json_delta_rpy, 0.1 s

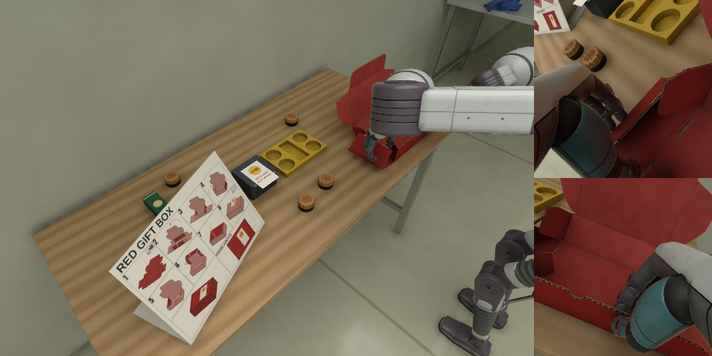R 548 -64 842, 2 27 -96, 100 -2 1, 0, tips 23 49 151, 30 65 152, 7 66 151. L 605 157 833, -10 -9 -99, -32 -94 12, 56, tips 22 -21 153, 29 -100 155, 6 -95 155. Base. Camera 189 1099 1697, 52 -46 -72, -69 -72 -4

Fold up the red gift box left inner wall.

{"left": {"position": {"x": -0.5, "y": -5.4, "z": 0.5}, "rotation": {"roll": -3.8, "pitch": 0.2, "yaw": -0.2}, "grip": 0.56, "thumb": {"thumb_x": 0.1, "thumb_y": 4.7, "thumb_z": -0.9}, "index": {"index_x": 0.2, "index_y": -3.3, "index_z": -0.6}, "middle": {"middle_x": -0.1, "middle_y": -4.2, "middle_z": -0.6}}}
